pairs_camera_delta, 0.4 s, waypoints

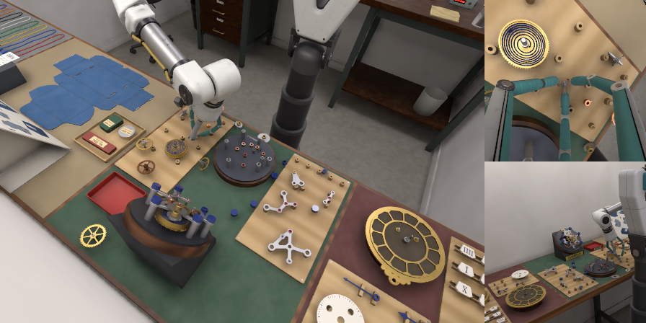R -150 -94 886, -34 35 87, 42 -78 47, 24, tips 0 -19 199, 15 9 199, -16 9 200. Camera 1547, 8 -61 -79

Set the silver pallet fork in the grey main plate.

position x=+5 y=-5 z=-12 grip=+2 thumb thumb_x=+0 thumb_y=-1 thumb_z=+0 index index_x=+1 index_y=+0 index_z=+0 middle middle_x=-1 middle_y=+0 middle_z=+0
